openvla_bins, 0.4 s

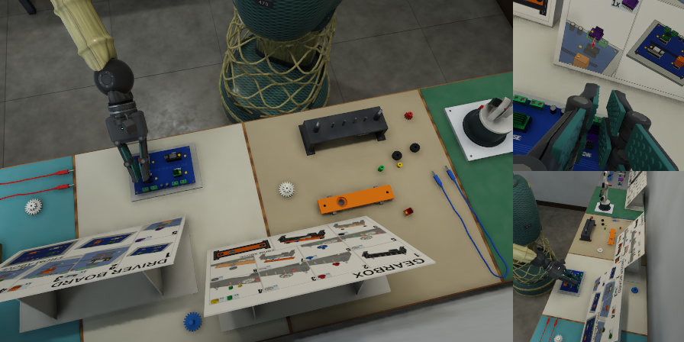R -289 4 896, 16 94 30, -98 20 -8, 12. Base. Camera 924, 1 -35 -94

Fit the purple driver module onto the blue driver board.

128 130 132 128 128 128 0 128 128 128
